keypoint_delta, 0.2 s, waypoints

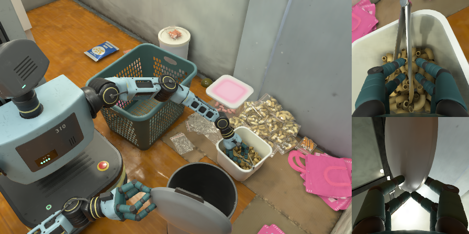R -62 726 343, 95 -29 8, -5 11 99, 29, tips 19 -18 130, 19 27 131, -19 8 127, -19 -8 127. L 329 1140 746, 49 79 -37, -84 31 -44, 20, tips 19 18 131, 19 -18 131, -19 -18 131, -19 18 131. Camera 1241, 1 75 66, 100 -2 0

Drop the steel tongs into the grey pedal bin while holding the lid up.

R501500499498501516500498487t500506499i500486496m500500500r500501500 L500500500508497505492504496t500495500i500505500m500505500r500495500
